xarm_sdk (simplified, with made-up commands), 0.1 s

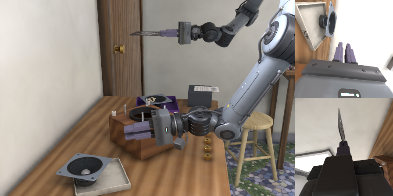R 505 -99 345, 95 32 0, 0 0 -100, 1. L 480 474 134, 93 33 -12, 11 4 99, 12. Base. Camera 219 1211 508, 25 -91 -33, -97 -26 -2
right.set_servo_cartesian([505.4, -99.4, 345.1, -89.9, 0.0, -71.2])
right.set_gripper_position(10)
left.set_servo_cartesian([480.5, 474.2, 133.7, 97.0, 0.1, 109.7])
left.set_gripper_position(108)
base.move(0.0, 0.0, 0.0)

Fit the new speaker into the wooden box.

right.set_servo_cartesian([505.3, -99.4, 345.1, -89.8, 0.0, -71.2])
right.set_gripper_position(3)
left.set_servo_cartesian([486.4, 502.4, 106.7, 96.9, -0.2, 111.4])
base.move(0.1, 0.0, 0.0)
